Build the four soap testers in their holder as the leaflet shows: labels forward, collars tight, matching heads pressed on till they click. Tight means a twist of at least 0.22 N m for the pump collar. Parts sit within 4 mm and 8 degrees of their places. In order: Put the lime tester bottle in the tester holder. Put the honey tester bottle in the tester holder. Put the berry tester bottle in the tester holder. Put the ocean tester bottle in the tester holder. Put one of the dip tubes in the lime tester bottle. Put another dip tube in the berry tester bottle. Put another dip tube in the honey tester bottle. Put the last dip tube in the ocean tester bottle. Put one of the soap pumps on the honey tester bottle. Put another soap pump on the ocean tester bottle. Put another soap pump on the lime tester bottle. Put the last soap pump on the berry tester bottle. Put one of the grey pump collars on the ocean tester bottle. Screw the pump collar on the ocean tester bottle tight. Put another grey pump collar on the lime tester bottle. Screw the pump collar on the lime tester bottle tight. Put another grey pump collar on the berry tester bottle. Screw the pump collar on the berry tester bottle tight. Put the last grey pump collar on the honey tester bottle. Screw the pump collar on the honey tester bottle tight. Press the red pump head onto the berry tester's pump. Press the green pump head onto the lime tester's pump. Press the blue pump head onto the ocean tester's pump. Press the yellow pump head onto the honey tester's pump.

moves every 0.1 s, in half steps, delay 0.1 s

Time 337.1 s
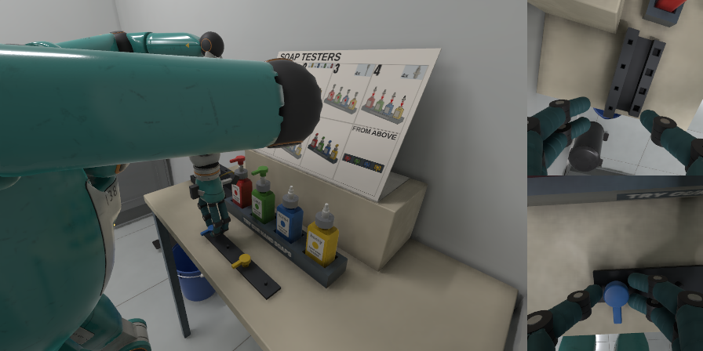C526 R466599376500600500565500424025t500479646i512521647m488520647e504513317 L461552450500600500441500419050t500534645i512467646m488467647e388494464

Rt500501500i500494500m500499500
R500490500t500500499i500494500
R500470500i500494500e500474497
R503442500t500505498i500498499m500495498e502456491
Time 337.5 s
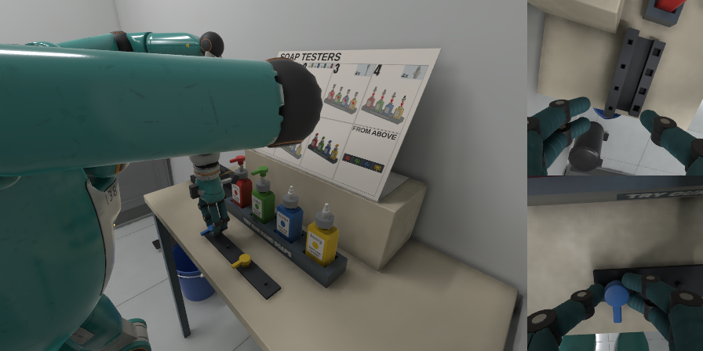C526 R466598376500600500565500424019t500481646i512514647m488519648e504512317 L461552450500600500441500419050t500534645i512467646m488467647e388494464

R506416500t500511497i500496498m500492498e505444485
R510406498t500514496i500495497m500491497e506442481
R520400499i500493497m500491497e507440474
R534402495t500512495i500492496m500489496e506442466
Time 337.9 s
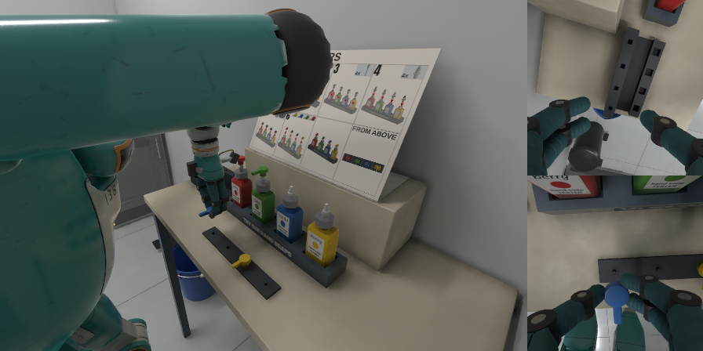C526 R468581375500600500565500424016t500483646i512514647m488518647e505501314 L461553450500600500441500419050t500534645i512467646m488467647e388494464

R549408492t500513495i500490496m500487496
R567420490m500487495
R587438485
R599454483
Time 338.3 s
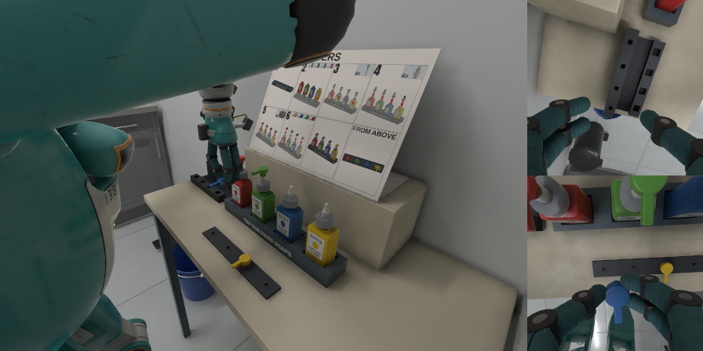C526 R478561373500600500565500424015t500483646i512513646m488518647e506490305 L461552450500600500441500419050t500534645i512467646m488467647e388494464

R605468483
R606480481
R606490481
R585504484
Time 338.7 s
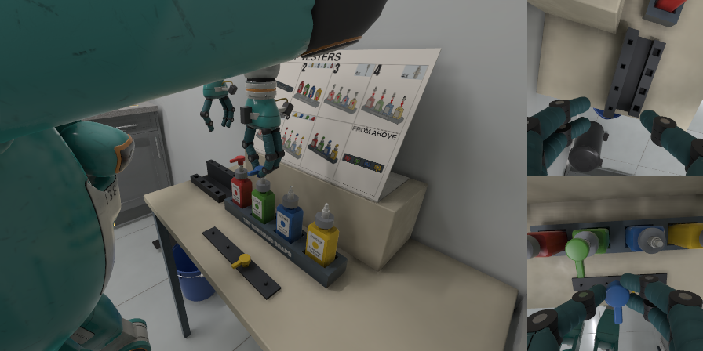C526 R501553369500600500566500424015t500483646i512513646m488518647e508489295 L461552450500600500441500419050t500534645i512467646m488467647e388494464

R555518489
R528520495
hold
hold
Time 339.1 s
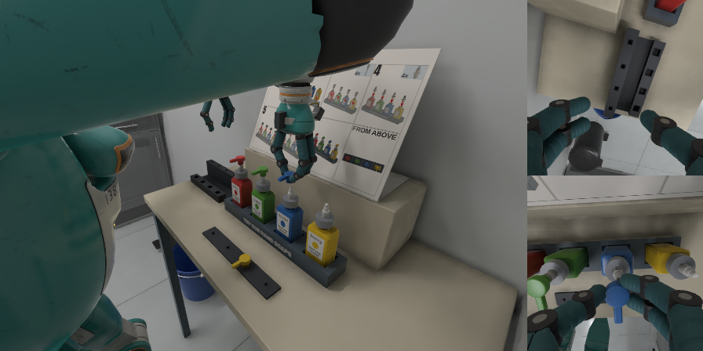C526 R514556367499600500565500424015t500483646i512513646m488518647e509492292 L462552450500600500441500419050t500534645i512467646m488467647e388494464

hold
hold
R500502500t500516493i500489495m500485494
R500506500t500524488i500483492m500479491
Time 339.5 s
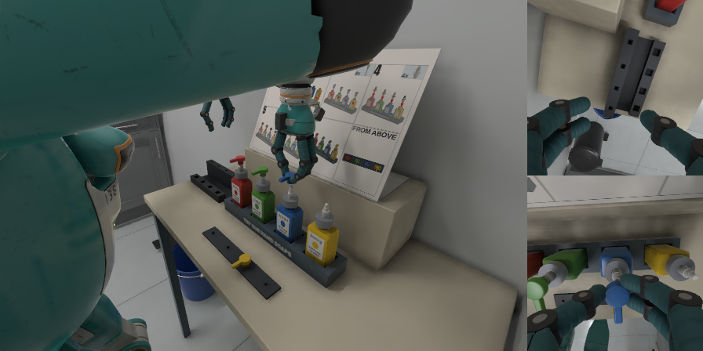C526 R514556367500600500566500424015t500483646i512513646m488518647e509492292 L461552450500600500441500419050t500534645i512467646m488467647e388494464

R500510500t500525488i500482492m500478491
R502510501
R503510500
R501510498
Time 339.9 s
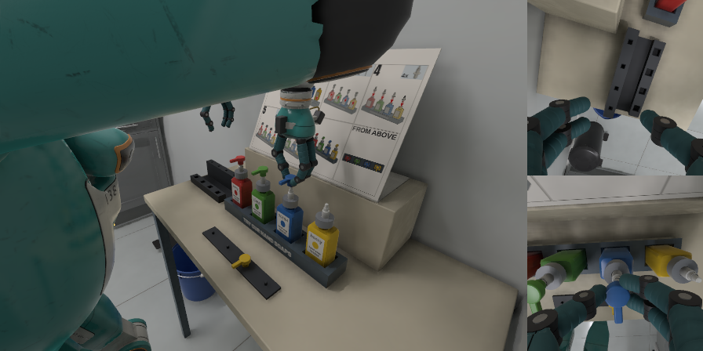C526 R514558367500600500565500424014t500484645i512512646m488517647e509493293 L461552450500600500441500419050t500534645i512467646m488467647e388494464

R500512500t500520491i500486494m500481492
R500512500t500517493i500488496m500483494
R500512500t500519492i500487495m500482493
R498514499t500521490i500485494m500480492
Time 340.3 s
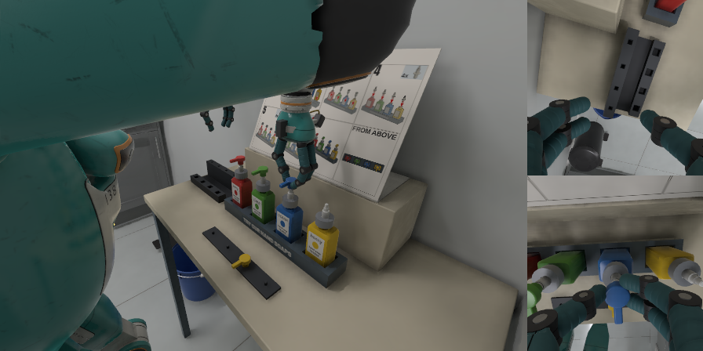C526 R515559367500600500565500424014t500484645i512513646m488517647e510494293 L461552450500600500441500419050t500534645i512467646m488467647e388494464

R498518499t500523489i500483493m500478491
R498520499t500524488i500482492m500477490
R498518499
hold
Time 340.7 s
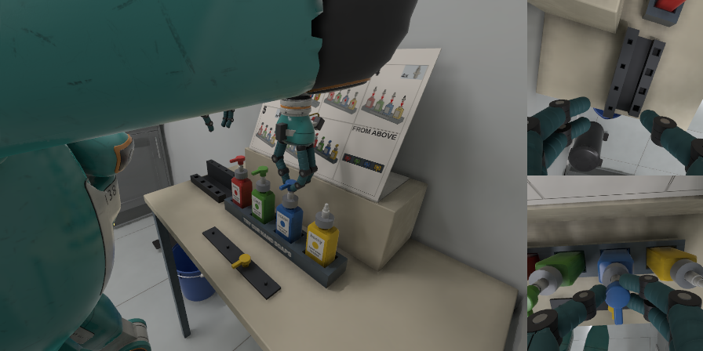C526 R515561367500600500565500424014t500484645i512512646m488517647e510494293 L461553450500600500441500419050t500534645i512467646m488467647e388494464

R498512499
R498506499
R498502499
R498500499
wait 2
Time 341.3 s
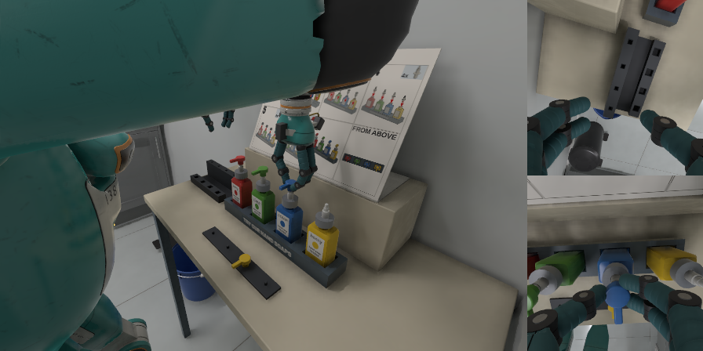C526 R514561367500600500565500424014t500484645i512512646m488517647e510494293 L461553450500600500441500419050t500534645i512467646m488467647e388494464

hold
Rt500518492i500488495m500482493
Rt500509497i500494498m500491497
R500502500500502500500t500499500i500500501m500500501
Rt500499500i500501500m500502500
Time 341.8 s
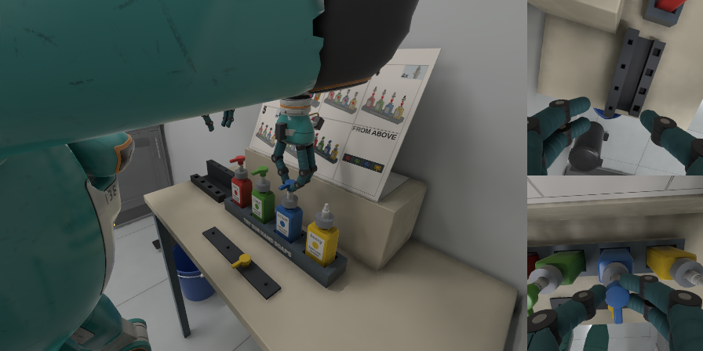C526 R514560367500600500565500424015t500483645i512513646m488518647e510494293 L461552450500600500441500419050t500534645i512467646m488467647e388494464

R500502500500502500500t500498500i500503500m500503500
Rt500497499i500504499m500504499
R500500500500504500500t500491500i500512500m500508500
R500486500500508500500t500491500i500513500m500508500
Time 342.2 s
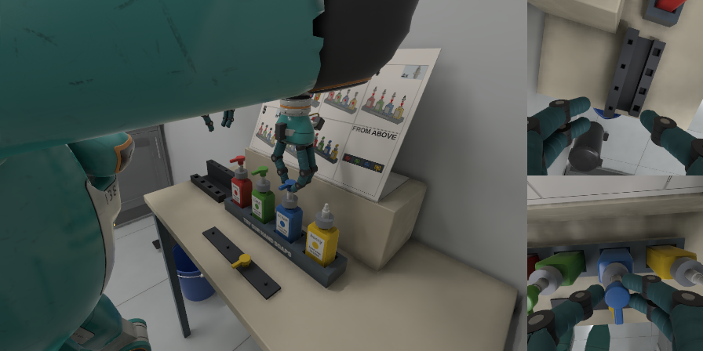C526 R514561367500600500564500423022t500480645i512516646m488521647e510494293 L461552450500600500441500419050t500534645i512467646m488467647e388494464

R500472500500516500500t500494500i500509500m500504500e496478499
R495472496500532500500i500504500
R489480491500548500500
R475484481500564500500
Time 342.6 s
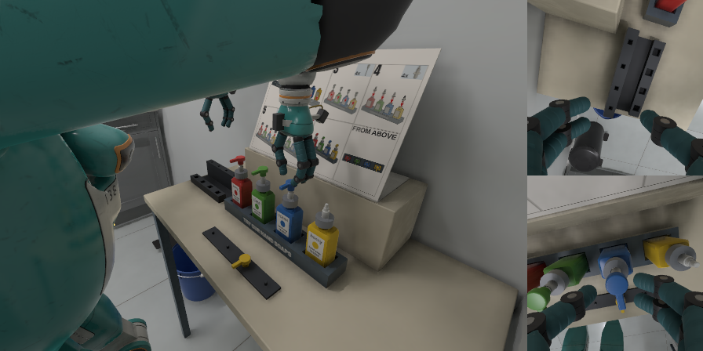C526 R513556366500600500549500413037t500473645i512526646m488527647e509491292 L461552450500600500441500419050t500534645i512467646m488467647e388494464

R461488469500576500500
R446496458500586500500
R440506453500594500500e494474461
R448514460499596502500
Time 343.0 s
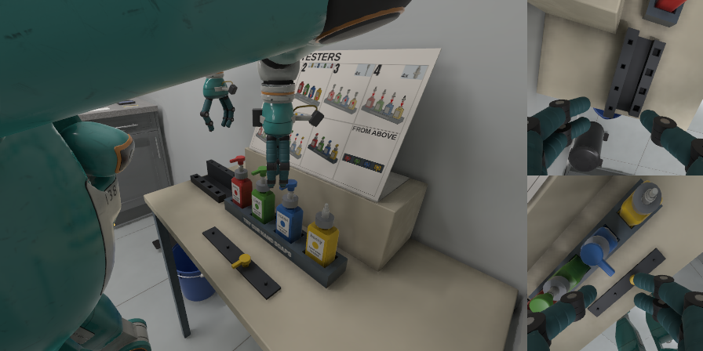C526 R504554359501600501491501400037t500473645i512526646m488527647e509487286 L461552450500600500441500419050t500534645i512467646m488467647e388494464

R461522469499594502500
R470532477499592502500
R475538481500590500500
R479544482500586500500e500504497
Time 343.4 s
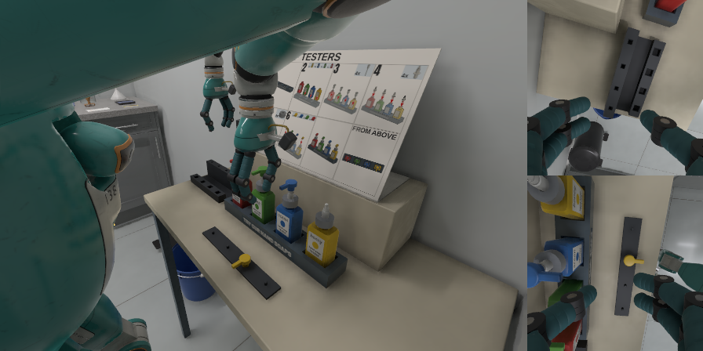C526 R495560352500600500428500430037t500473645i512526646m488527647e508484281 L461552450500600500441500419050t500534645i512467646m488467647e388494464

R482550484500584500500e502508501
R484558488500584500500e505518507
R485570490500584500500e509528511
R488574492500584500500e509534514
